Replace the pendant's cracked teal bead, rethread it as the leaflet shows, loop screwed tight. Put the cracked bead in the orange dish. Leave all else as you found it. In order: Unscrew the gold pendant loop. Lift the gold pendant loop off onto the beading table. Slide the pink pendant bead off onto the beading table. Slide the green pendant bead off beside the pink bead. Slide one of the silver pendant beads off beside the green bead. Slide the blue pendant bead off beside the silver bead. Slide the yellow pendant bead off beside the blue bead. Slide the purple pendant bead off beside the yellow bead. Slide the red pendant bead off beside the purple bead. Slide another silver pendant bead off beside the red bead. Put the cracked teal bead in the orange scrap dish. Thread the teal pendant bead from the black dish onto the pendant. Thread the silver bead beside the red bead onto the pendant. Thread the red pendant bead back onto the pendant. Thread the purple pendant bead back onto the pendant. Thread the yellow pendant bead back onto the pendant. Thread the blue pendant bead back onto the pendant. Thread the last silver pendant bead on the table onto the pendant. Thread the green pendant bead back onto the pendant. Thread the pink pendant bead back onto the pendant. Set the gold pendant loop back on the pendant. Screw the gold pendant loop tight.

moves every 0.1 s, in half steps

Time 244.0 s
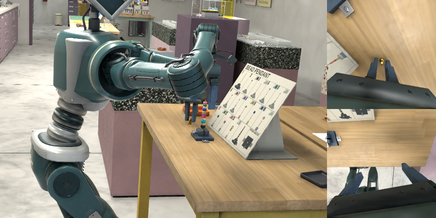C513 R535580633500600500539500408110e517548564 L536626753500600500417500556016e472566792

L500500500
hold
hold
hold
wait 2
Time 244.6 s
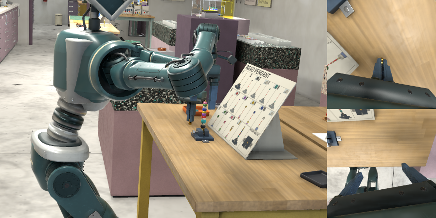C513 R535580633500600500539500408110e517548564 L536626753500600500417500556004e472566792

L500478500
L501452496500498500500
L505426475500486500500
L508414454500474500500
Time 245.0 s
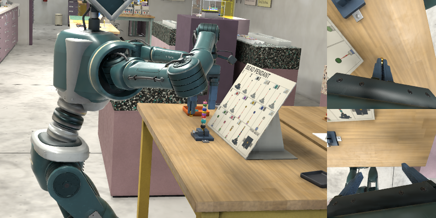C513 R535580633500600500539500408110e517548564 L536615750500600500414500551004e473562792

L512410435500466500500
L512414426500464502500
L514416422500464502500
L514418422500466500500
